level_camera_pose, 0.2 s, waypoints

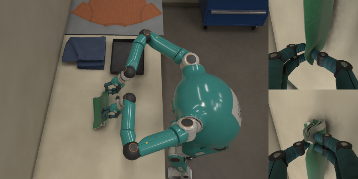R -162 1549 1100, -58 81 1, 81 58 0, 3, tips 0 -14 144, 12 7 146, -12 6 145. L -164 1549 909, -58 81 0, 81 58 -1, 5, tips 0 3 142, 12 -21 146, -12 -18 147. Base. Camera 1651, 0 81 58, 100 0 0
R459887525442581501581558500003t500500500i500500500m500500500 L459887477442581500581558499005t500500500i500500500m500500500 B500500500

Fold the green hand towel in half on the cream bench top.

R460887525442581501581558500000t500516493i500488493m500488495 L460887477441581500581559499000t500487494i500513495m500517493 B476496500
